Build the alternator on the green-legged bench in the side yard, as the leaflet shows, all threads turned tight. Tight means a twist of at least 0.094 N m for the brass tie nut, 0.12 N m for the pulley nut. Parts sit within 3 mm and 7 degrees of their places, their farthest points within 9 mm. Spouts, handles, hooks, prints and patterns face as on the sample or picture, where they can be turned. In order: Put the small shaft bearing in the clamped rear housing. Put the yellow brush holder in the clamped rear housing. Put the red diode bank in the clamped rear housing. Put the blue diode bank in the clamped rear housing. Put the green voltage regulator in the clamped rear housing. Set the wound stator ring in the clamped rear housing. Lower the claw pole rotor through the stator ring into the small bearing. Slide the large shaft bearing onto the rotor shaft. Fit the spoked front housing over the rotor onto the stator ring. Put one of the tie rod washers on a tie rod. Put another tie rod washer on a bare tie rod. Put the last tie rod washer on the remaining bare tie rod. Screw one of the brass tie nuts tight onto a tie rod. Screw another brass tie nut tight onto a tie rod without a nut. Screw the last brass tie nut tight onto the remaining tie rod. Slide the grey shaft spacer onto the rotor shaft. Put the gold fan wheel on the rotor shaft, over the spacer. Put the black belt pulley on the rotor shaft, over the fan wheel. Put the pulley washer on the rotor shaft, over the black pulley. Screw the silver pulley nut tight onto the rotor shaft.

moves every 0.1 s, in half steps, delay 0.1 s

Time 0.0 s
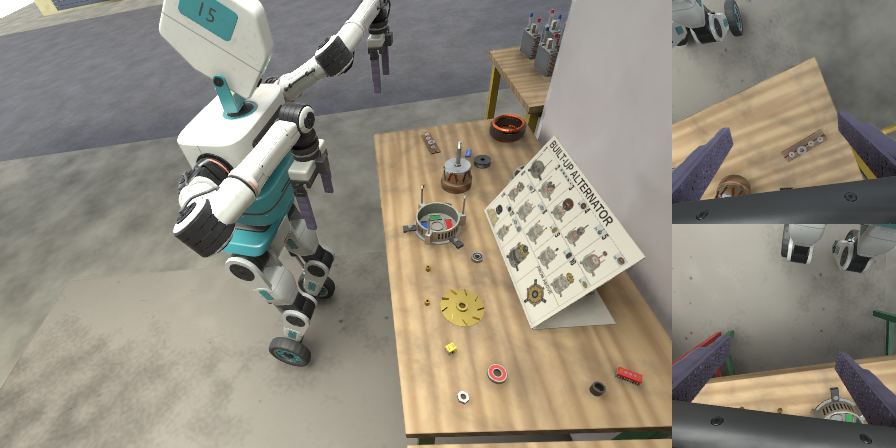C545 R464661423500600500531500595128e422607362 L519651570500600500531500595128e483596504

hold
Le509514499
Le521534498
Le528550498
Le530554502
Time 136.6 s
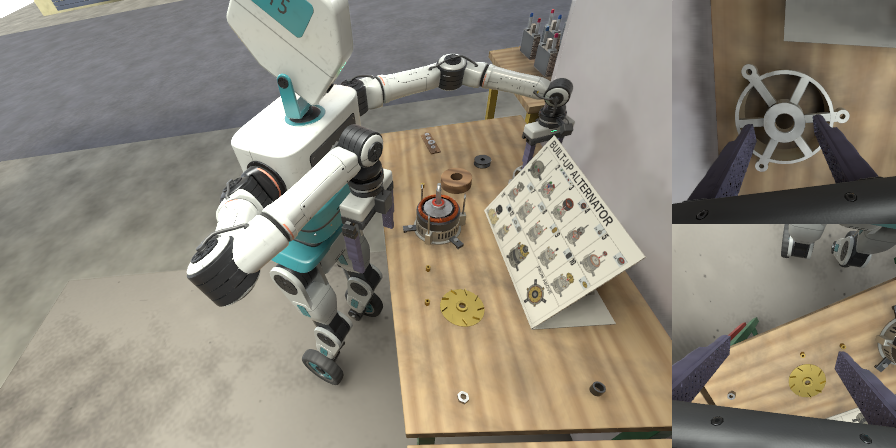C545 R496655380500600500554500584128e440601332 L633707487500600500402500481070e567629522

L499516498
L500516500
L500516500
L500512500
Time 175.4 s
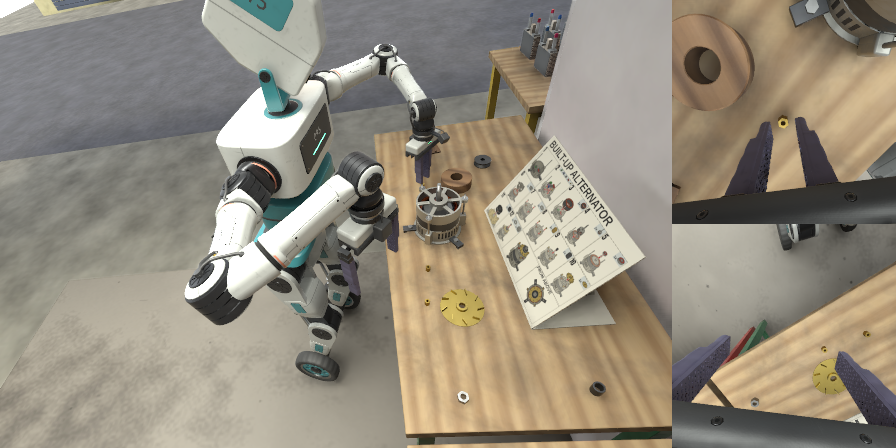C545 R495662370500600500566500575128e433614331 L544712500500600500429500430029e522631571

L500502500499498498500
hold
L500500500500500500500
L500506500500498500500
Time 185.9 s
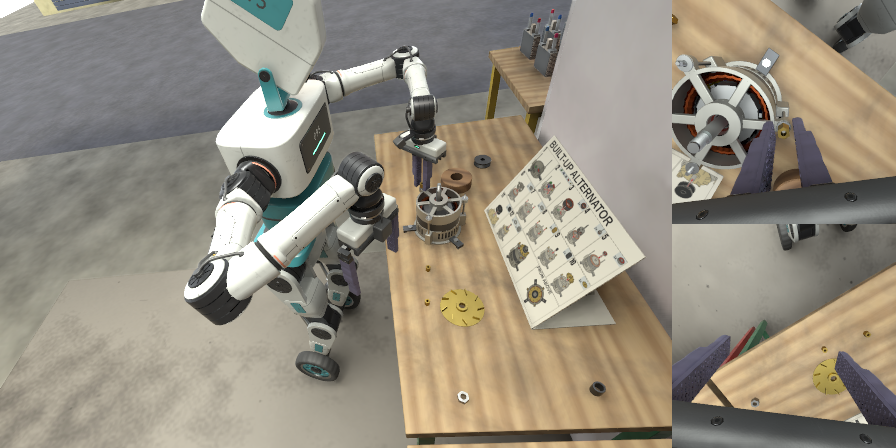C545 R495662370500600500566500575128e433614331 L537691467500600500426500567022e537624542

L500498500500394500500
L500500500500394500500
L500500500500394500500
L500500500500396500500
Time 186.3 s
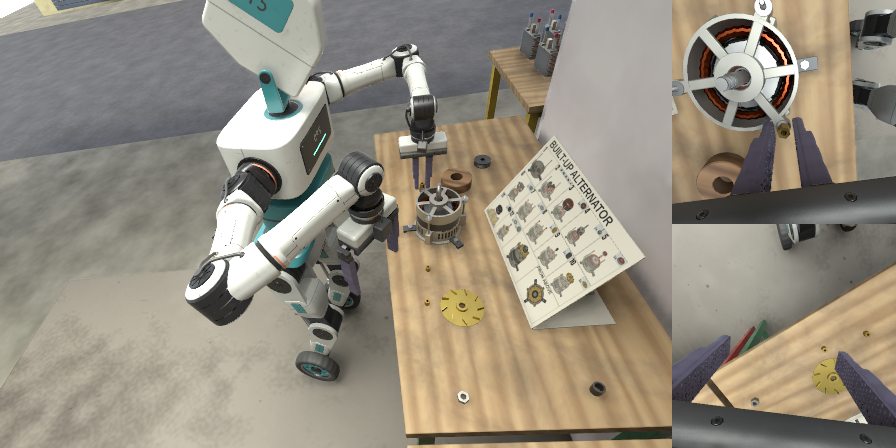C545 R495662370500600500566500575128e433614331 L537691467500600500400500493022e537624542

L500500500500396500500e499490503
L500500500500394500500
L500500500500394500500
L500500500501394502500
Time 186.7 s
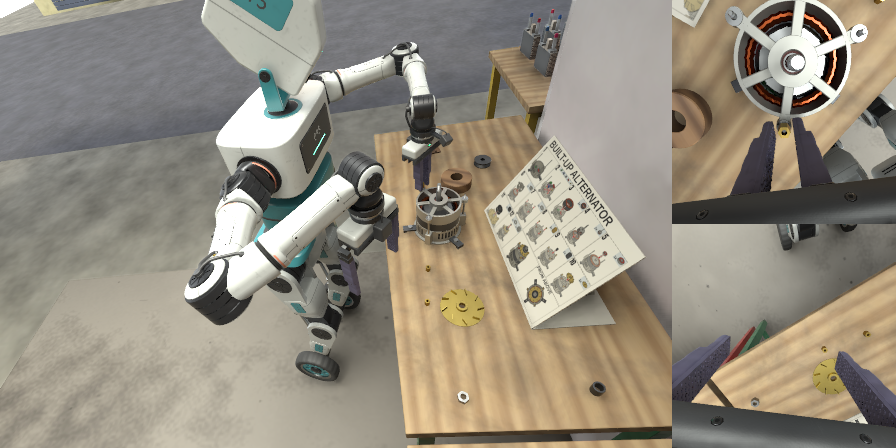C545 R495662370500600500566500575128e433614331 L537691467500600500428500430022e537622542

L500498500501394502500
L500500500500394500500e499490498
L500500500500396500500
L500498500500396500500
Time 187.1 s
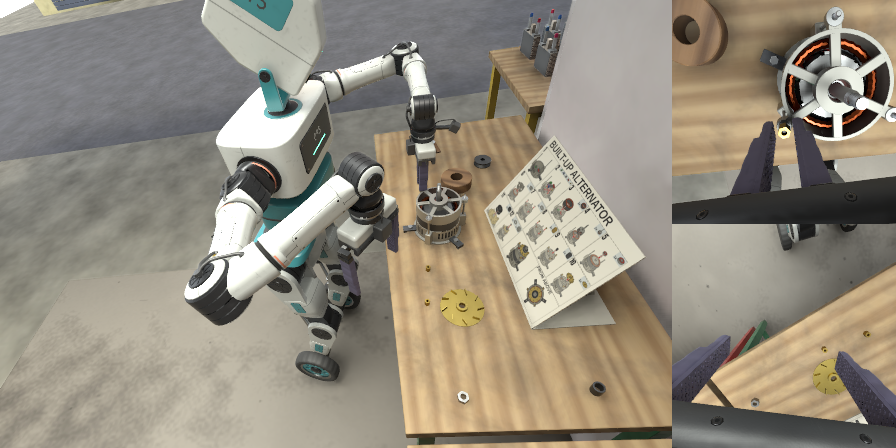C545 R495662370500600500566500575128e433614331 L537691467500600500511500401022e537621542

L500500500500418500500
L500500500500460500500
hold
hold
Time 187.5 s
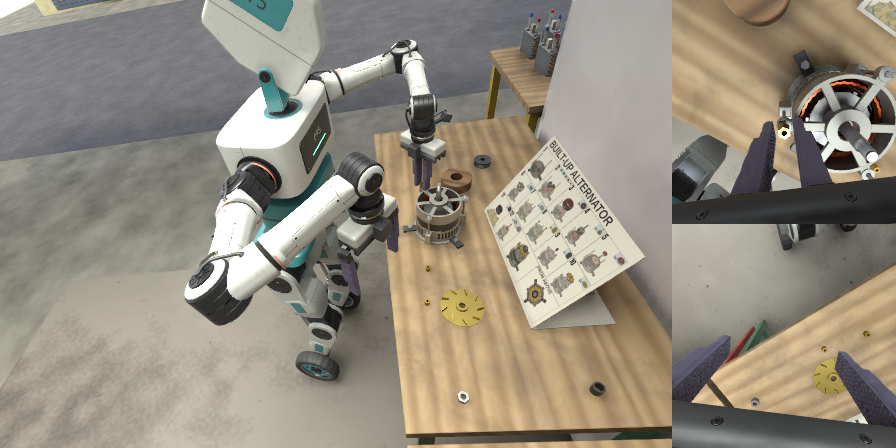C545 R495662370500600500566500575128e433614331 L537691467500600499563500423022e536621542

L500500500501502502478
hold
L500502500500500500500
hold
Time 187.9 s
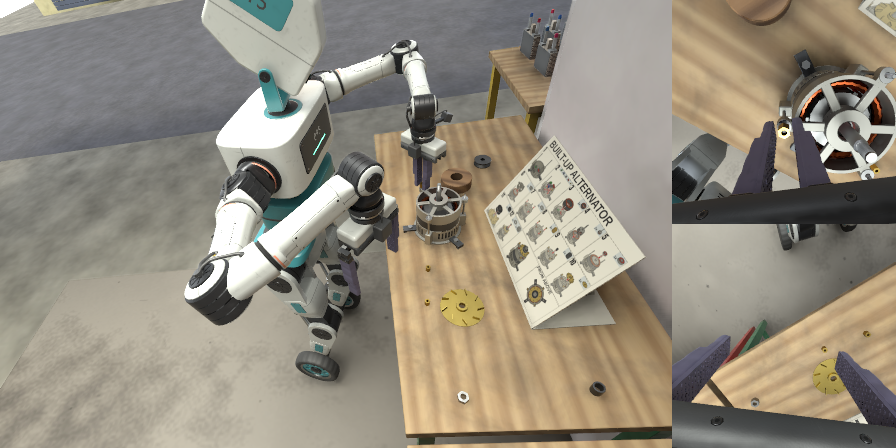C545 R495662370500600500566500575128e433614331 L537690467499600500563500422013e536621542

hold
hold
L500500500500524500500
L500502500500568500500
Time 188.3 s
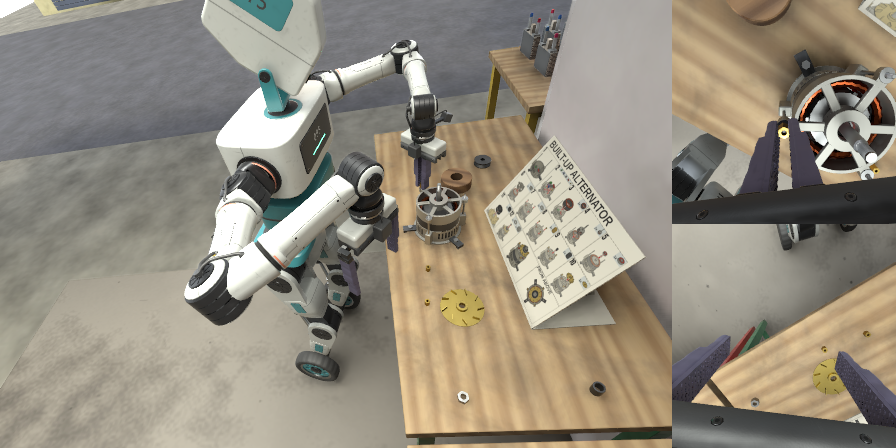C545 R495662370500600500566500575128e433614331 L537690467499600500561500421012e536621542

L500502500499596498500
L500502500499604498500e500502500
L500502500500606500500
L500502500500606500500
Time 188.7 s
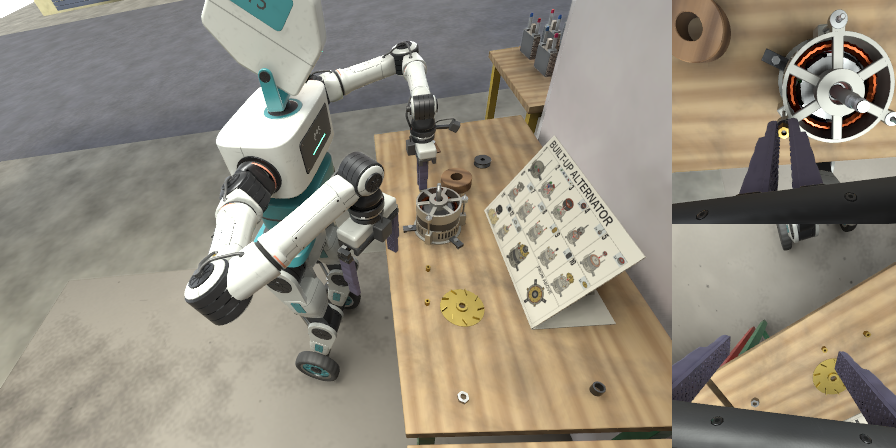C545 R495662370500600500566500575128e433614331 L537690467500600500495500400012e537621542

L500502500500606500500
L500502500500606500500
L500502500497606499500e498498501
L500502500498606501500
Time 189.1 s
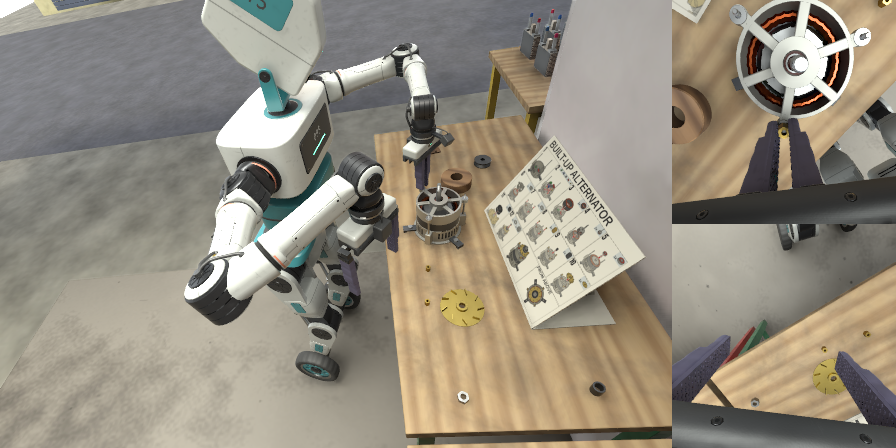C545 R495662370500600500566500575128e433614331 L537691467500600500431500428012e537623542

L500502500500606500500
L500502500500604500500
L500502500498604501500
L501502502498606501500
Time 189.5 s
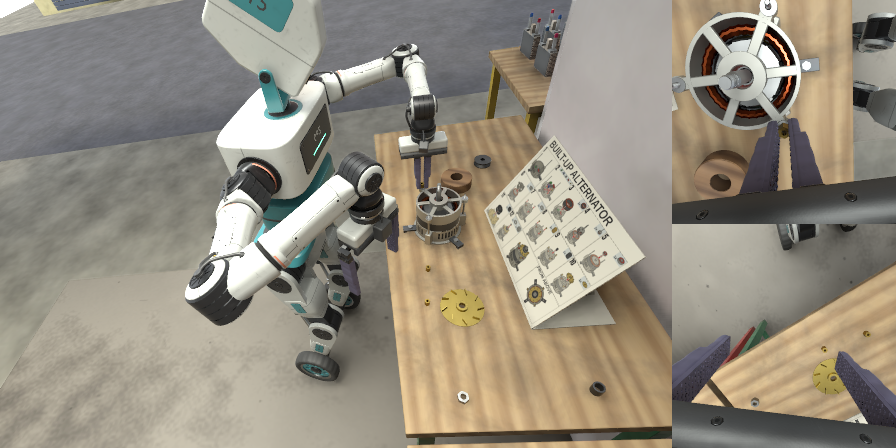C545 R495662370500600500566500575128e433614331 L537691467500600500400500499012e537623542

L501502502500606500500
L501502502500606500500e500500500
L500502500500606500500
L500502500500606500500
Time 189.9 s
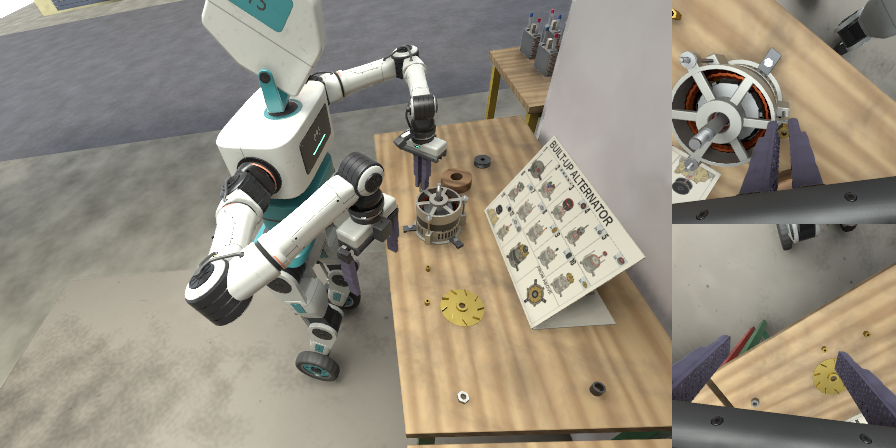C545 R495662370500600500566500575128e433614331 L537691467500600500431500572012e537624542

L500502500498606501500
L500502500498606501500
L500502500500606500500e501500497
L500502500500606500500
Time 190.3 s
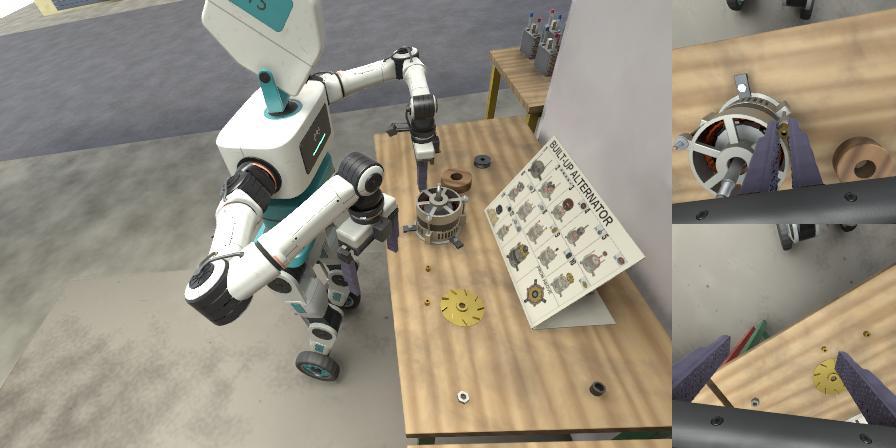C545 R495662370500600500566500575128e433614331 L537691467499600500514500599012e537626542

L500502500500606500500
L500502500500606500500
L500502500500606500500
L500502500498606501500e499502503
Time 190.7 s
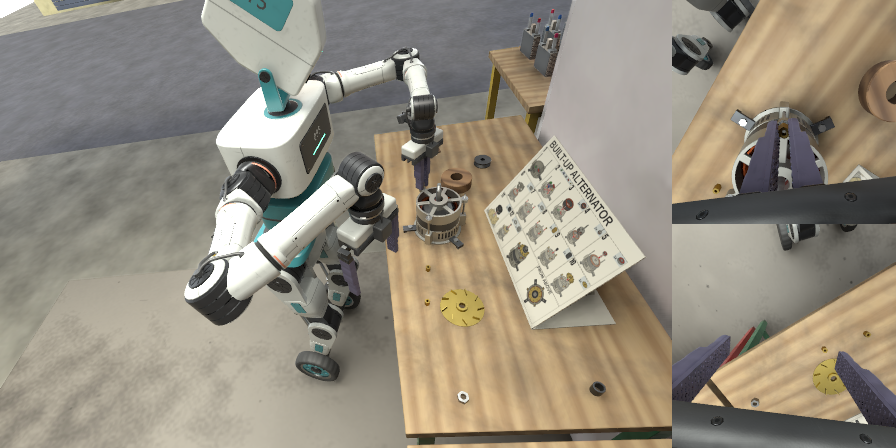C545 R495662370500600500566500575128e433614331 L537691467500600500581500558012e537626542

L500502500498582501500
L500502500499538498500
hold
L500502500500500500500
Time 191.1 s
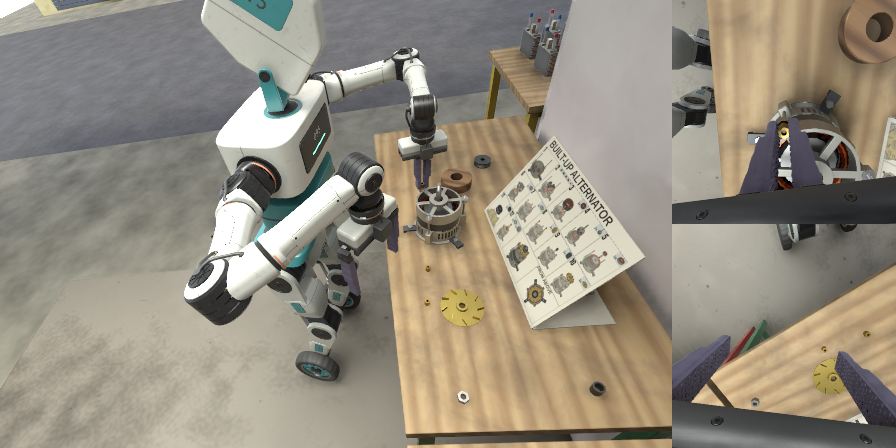C545 R495662370500600500566500575128e433614331 L537691467500600500599500515012e537626542

hold
hold
L500502500500500500510
hold
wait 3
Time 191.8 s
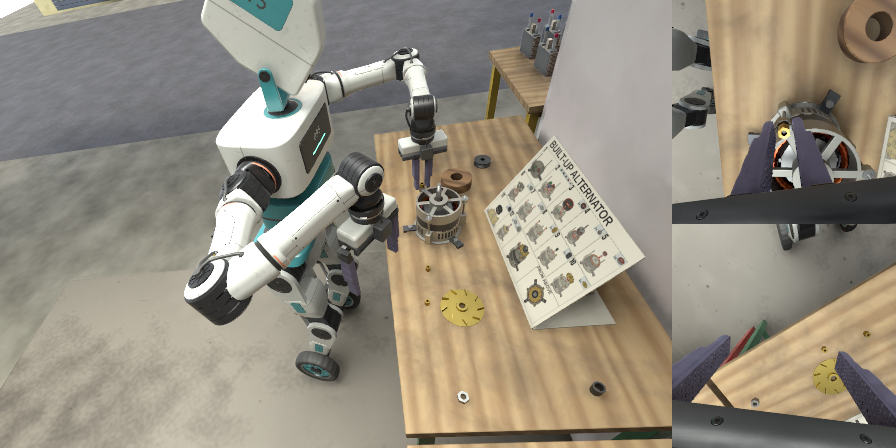C545 R495662370500600500566500575128e433614331 L537691467500600500599500514022e537626542

hold
L500500500500474500500
L500500500500432500500
L500500500500404500500
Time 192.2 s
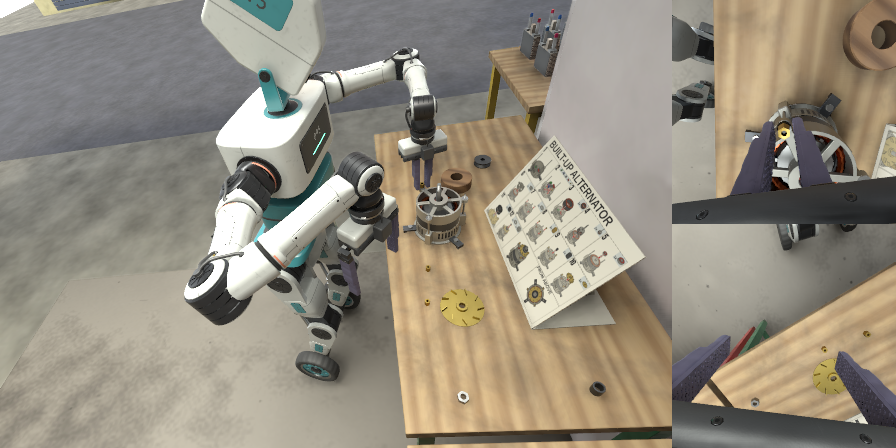C545 R495662370500600500566500575128e433614331 L537691467500600500598500522022e537626542

L500498500500396500500e499494503
L500500500500394500500
L500500500500394500500
L500500500500396500500
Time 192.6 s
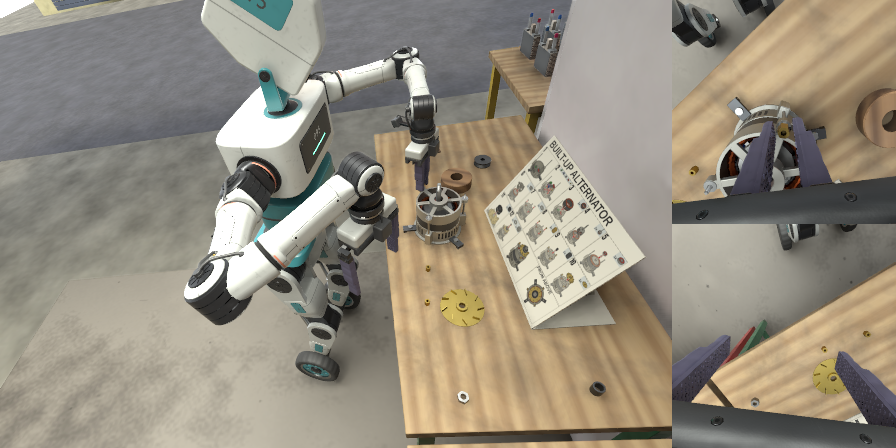C545 R495662370500600500566500575128e433614331 L537691467500600500555500583022e537626542

L500500500500396500500e499492503
L500500500500394500500
L500500500500394500500
L500500500498394501500
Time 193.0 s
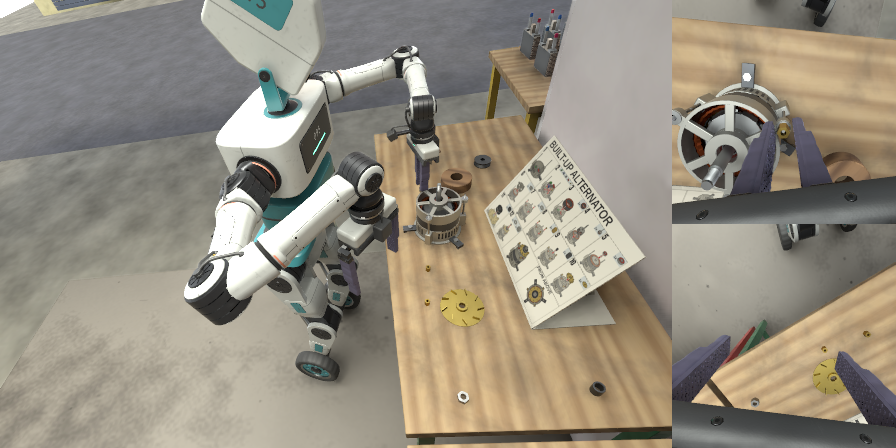C545 R495662370500600500566500575128e433614331 L537691467500600500478500598022e537625542

L500500500498394501500
L500500500500394500500e499492496
L499500498501394502500
L499500498501396502500
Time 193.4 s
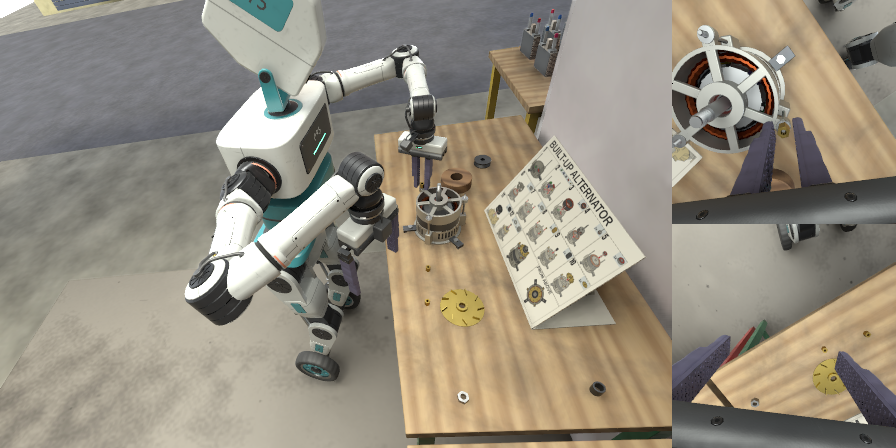C545 R495663370500600500566500575128e433614331 L537691467500600500410500543022e537624542

L502498499500396500500
L501500502500394500500
L501500502500394500500e499490506
L500500500500394500500
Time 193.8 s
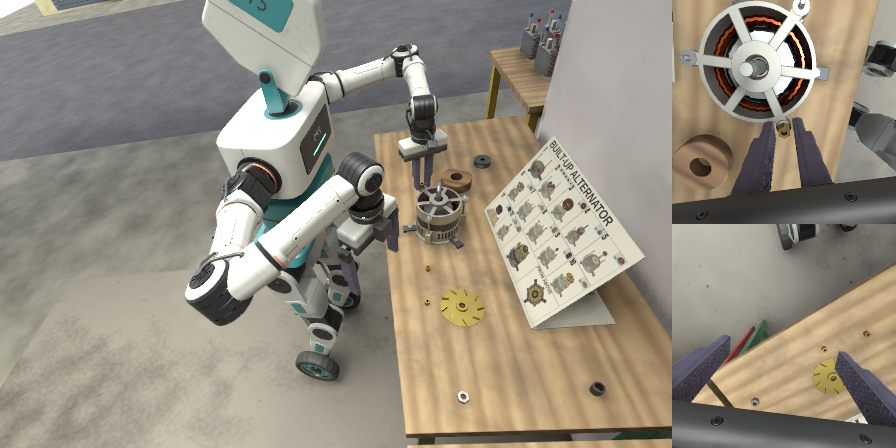C545 R495662370500600500566500575128e433614331 L537691467499600500403499474022e537624542

L500500500502394499500
L500502500500394500500
L500500500500396500500
L500500500500396500500
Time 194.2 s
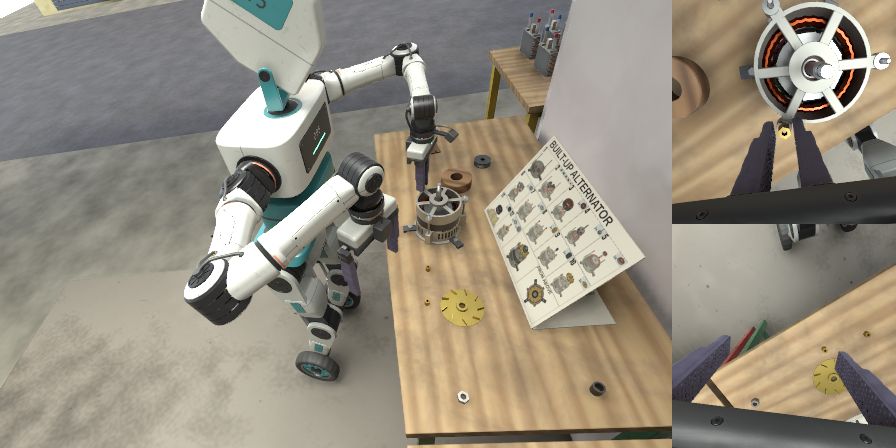C545 R495662370500600500566500575128e433614331 L537691467500600500461500408022e537623542

L499500498500394500500e499490498
L499500498500394500500
L500500500501394502500
L500500500501418502500
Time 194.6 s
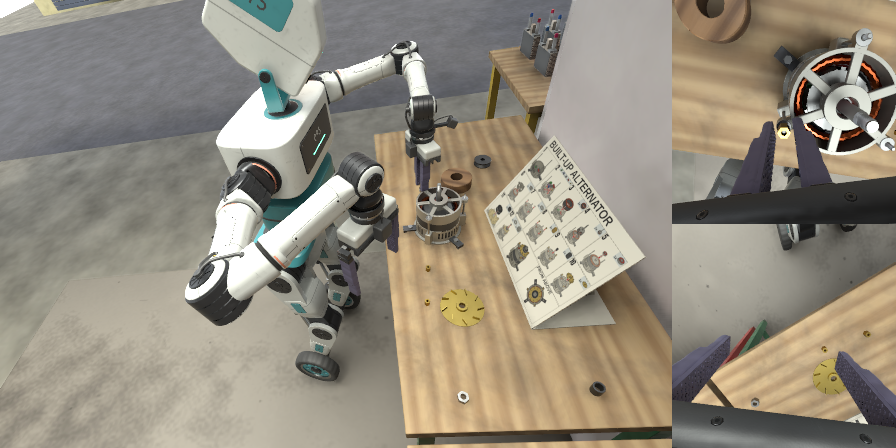C545 R495662370500600500566500575128e433614331 L537691467500600500530500404022e536621542

L500500500500462500500
hold
L500500500500500500500
L500500500500500500478
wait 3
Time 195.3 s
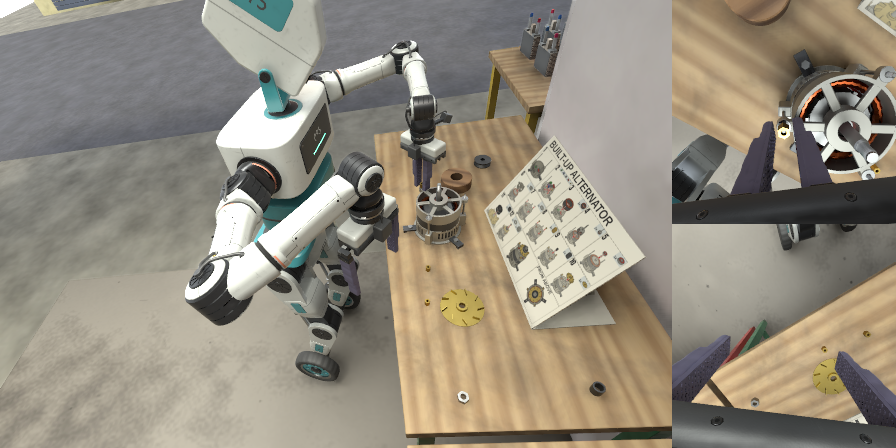C545 R495662370500600500566500575128e433614331 L537691467500600500563500422022e536621542

hold
hold
L500500500500524500500
L500500500500568500500
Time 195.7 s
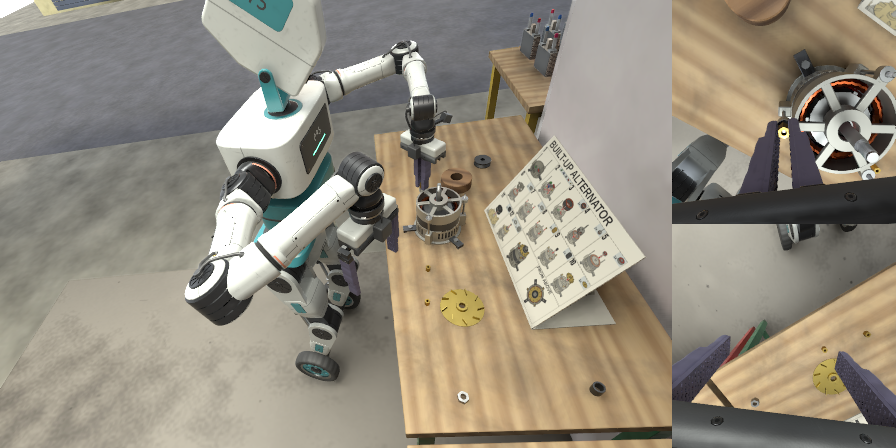C545 R495662370500600500566500575128e433614331 L537691467500600500563500422012e536621542

L500500500500596500500
L500500500500604500500e500498500
L500500500500604500500
L500500500500606500500
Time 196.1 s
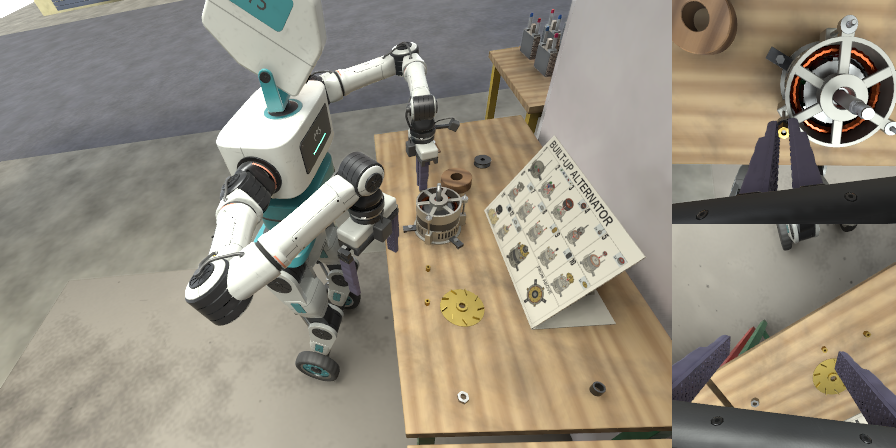C545 R495662370500600500566500575128e433614331 L537691467500600500514500401012e537622542

L500500500500606500500
L500500500500606500500
L500500500500606500500
L500500500498604501500e499500503
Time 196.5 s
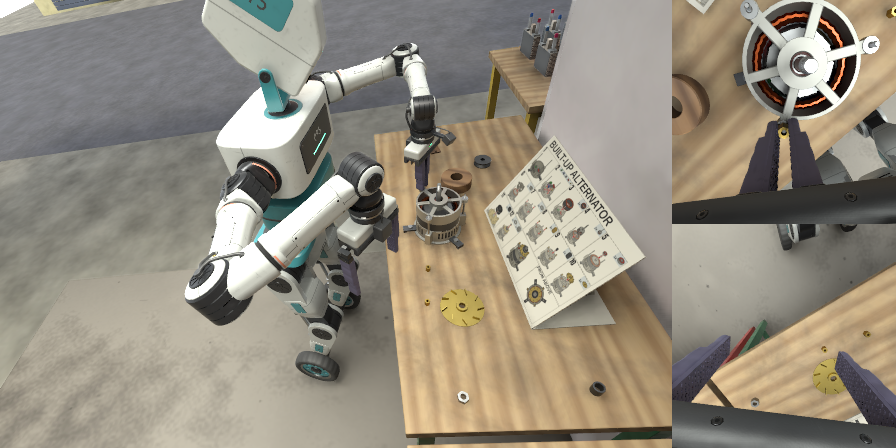C545 R495662370500600500566500575128e433614331 L537691467500600500431500428012e537623542

L500500500498604501500
L500500500500606500500
L500500500498606501500
L500500500498606501500
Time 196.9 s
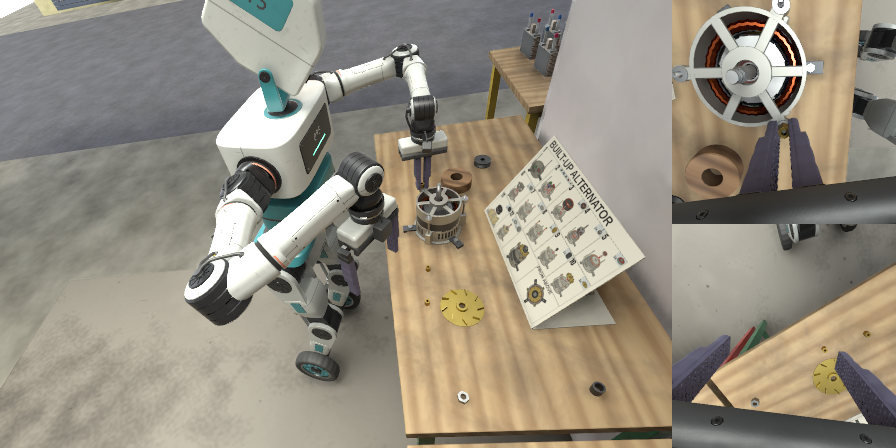C545 R495662370500600500566500575128e433614331 L537691467500600500400500500012e537624542

L500500500500606500500
L500500500498604501500e499500503
L500500500498604501500
L500500500499606498500
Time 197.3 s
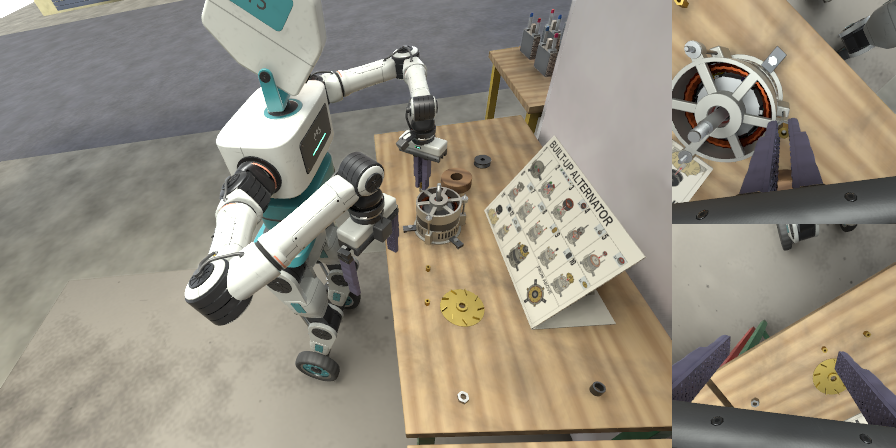C545 R495662370500600500566500575128e433614331 L537691467500600500430500572012e537625542

L500500500500606500500
L500500500500606500500
L500500500500606500500
L500500500500606500500e500498500
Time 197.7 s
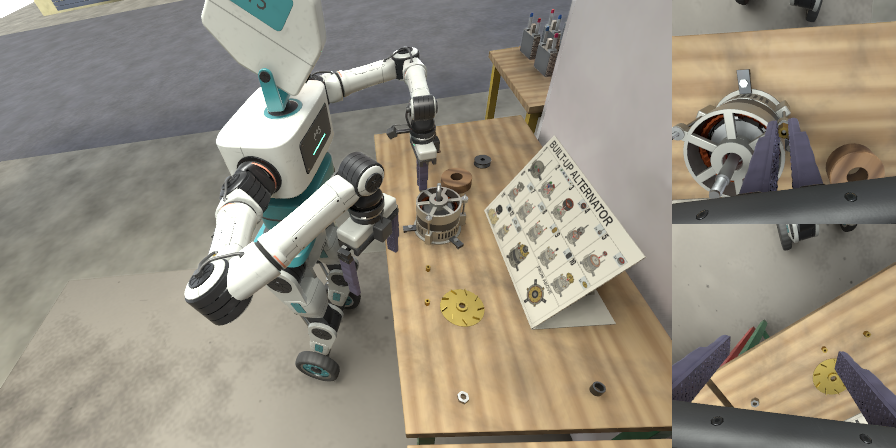C545 R495662370500600500566500575128e433614331 L537691467500600500504500600012e537626542

L500500500498606501500
L500500500498604501500
L500500500500604500500
L500500500500606500500
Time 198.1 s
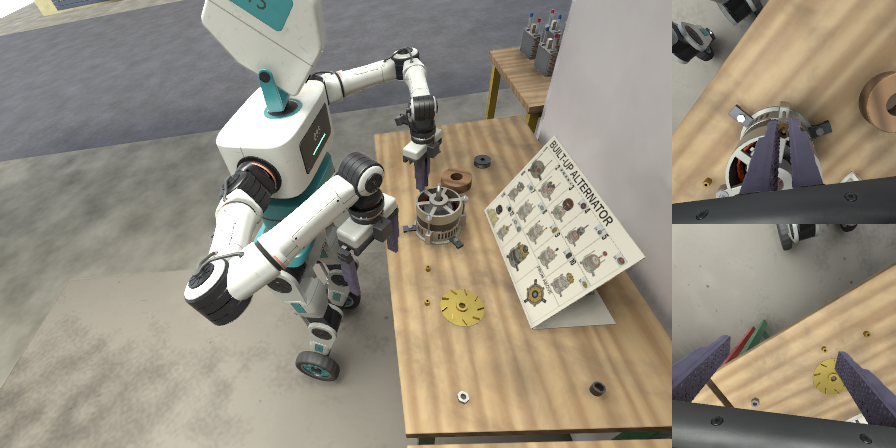C545 R495662370500600500566500575128e433614331 L537691467500600500574500567012e537626542

L500500500500582500500
L500500500500538500500
hold
hold
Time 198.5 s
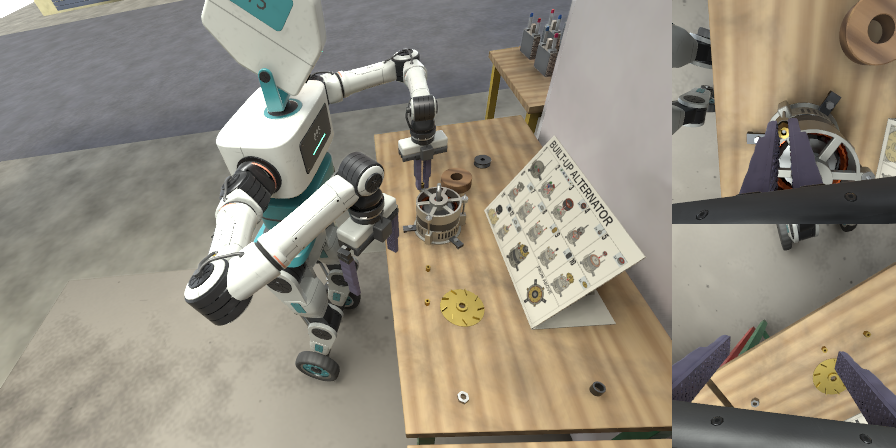C545 R495662370500600500566500575128e433614331 L537691467500600500599500516012e537627542

L500500500500500500510
hold
hold
hold
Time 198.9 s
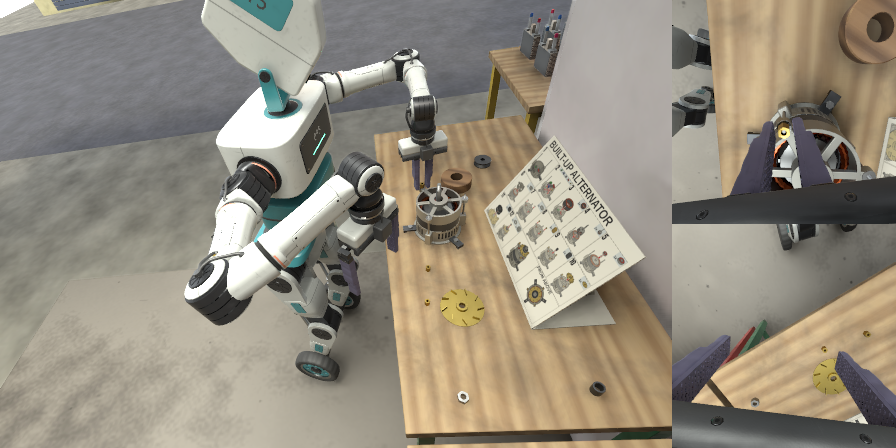C545 R495662370500600500566500575128e433614331 L537691467500600500599500516022e537627542

L500500500500492500500
L500500500500456500500e499494503
L500500500500416500500
L500500500500398500500
